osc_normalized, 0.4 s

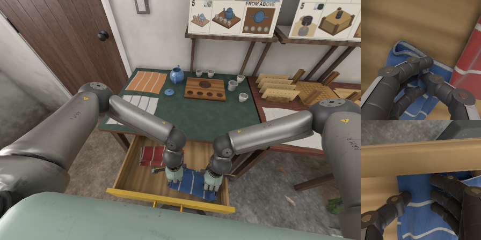R 315 -109 676, -2 1 -100, -100 -1 2, 25, tips 0 -22 145, 23 20 147, 0 20 147, -23 21 146. L 314 61 688, -1 0 -100, 97 22 -1, 0, tips 0 8 145, 23 7 143, 0 -9 148, -23 4 145. Base. Camera 129 10 1374, 62 8 -78, 13 -99 0

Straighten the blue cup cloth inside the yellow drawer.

[0.000, 0.000, 0.000, 0.000, 0.000, 0.000, 0.55, 0.000, 0.000, 0.000, 0.000, 0.000, -0.007, 0.000, 0.000, 0.000, 0.000, 0.000, 0.000, 0.019, -0.003, 0.086, 0.002, -0.018, -0.036, 1.00, 0.000, 0.000, 0.000, 0.000, 0.000, 0.000, 0.000, 0.000, 0.000, 0.000, 0.000, 0.000, 0.000, 0.000, 0.000]
